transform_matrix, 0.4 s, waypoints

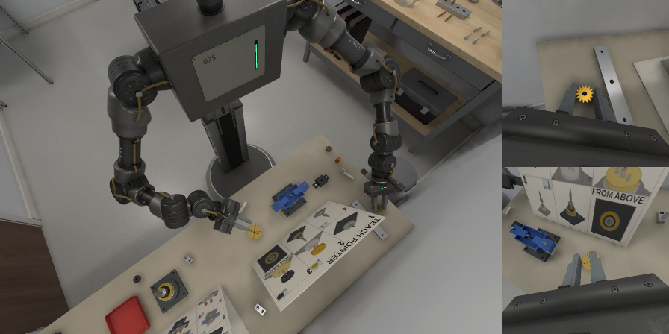R 474 -182 977, 53 47 -71, 66 -75 0, 17. L 682 330 863, 65 -24 -72, -35 -94 0, 30. Base. Camera 617 -207 1837, -36 17 -92, 52 86 -4
right matrix: 0.533 0.662 0.527 0.474 0.469 -0.749 0.468 -0.182 0.705 -0.003 -0.710 0.977; gripper: 0.017
left matrix: 0.672 -0.348 0.654 0.682 -0.251 -0.938 -0.241 0.330 0.697 -0.002 -0.717 0.863; gripper: 0.030
base: 0.000 0.000 0.000

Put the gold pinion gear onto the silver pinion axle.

right matrix: 0.533 0.662 0.527 0.473 0.469 -0.749 0.468 -0.182 0.705 -0.002 -0.709 0.978
left matrix: 0.656 -0.410 0.633 0.631 -0.292 -0.912 -0.288 0.297 0.696 0.004 -0.718 0.891; gripper: 0.000
